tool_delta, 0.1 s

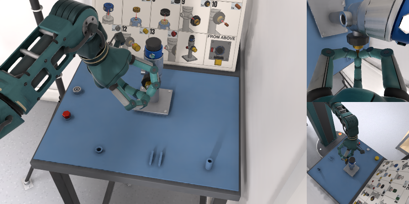R -11 518 482, 70 70 -13, 51 -62 -60, 2, tips 0 -11 136, 9 5 136, -6 3 135. Base. Camera 613, 0 74 67, 100 1 0

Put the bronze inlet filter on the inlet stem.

R502500499500500500498t500503498i494499496m501500499 B500500500
